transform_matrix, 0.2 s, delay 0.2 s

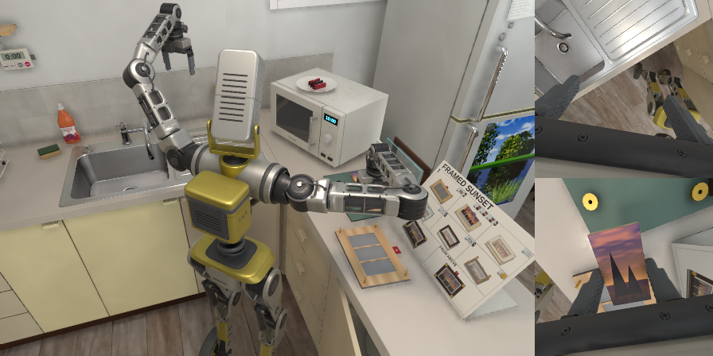R 374 -367 123, 0 0 -100, 57 -82 0, 55. L 340 442 500, 0 0 -100, 0 -100 0, 110. Base. Camera -713 -527 1007, 70 39 -60, 48 -88 -1
right matrix: 0.824 0.567 0.003 0.374 0.567 -0.824 -0.002 -0.367 0.002 0.003 -1.000 0.123; gripper: 0.055
left matrix: 1.000 0.001 0.000 0.340 0.001 -1.000 0.000 0.442 0.000 0.000 -1.000 0.500; gripper: 0.110
base: 0.000 0.000 0.000

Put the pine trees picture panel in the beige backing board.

right matrix: 0.999 -0.047 -0.005 0.333 -0.047 -0.999 -0.003 -0.379 -0.005 0.003 -1.000 0.106; gripper: 0.045
left matrix: 1.000 0.000 0.000 0.340 0.000 -1.000 0.000 0.442 0.000 0.000 -1.000 0.500
